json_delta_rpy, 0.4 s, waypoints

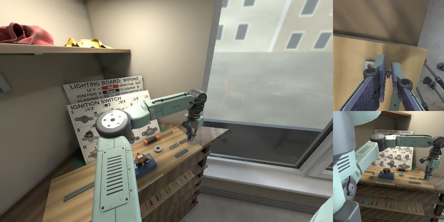R 593 -401 54, 0 0 -100, -97 -25 0, 8. Base. Camera 236 -44 484, 77 -43 -47, -48 -87 0

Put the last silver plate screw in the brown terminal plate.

{"arm": {"position": {"x": 8.0, "y": 77.3, "z": 68.0}, "rotation": {"roll": -0.1, "pitch": -0.1, "yaw": 17.9}, "grip": 0.05}, "base": {"forward": -0.1, "left": 0.1, "turn_left": 0.0}}
